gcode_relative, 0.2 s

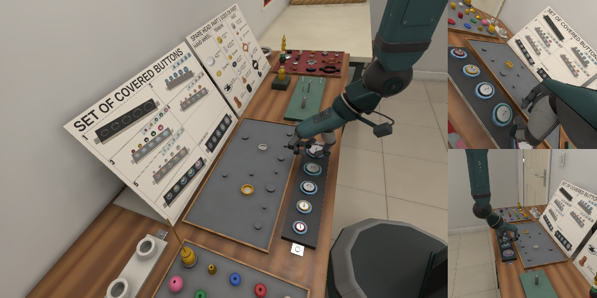R 406 223 41, 0 0 -100, 86 51 0, 10, tips 18 28 110, 18 62 108, 6 43 74. Camera 253 643 474, 55 -49 -68, -74 -67 -12

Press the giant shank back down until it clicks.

G91 G1 X9.1 Y-28.8 Z-3.3 A0.1 B0.1 C-4.3 S6.6
M100 (thumb) 0.0 0.9 -0.3
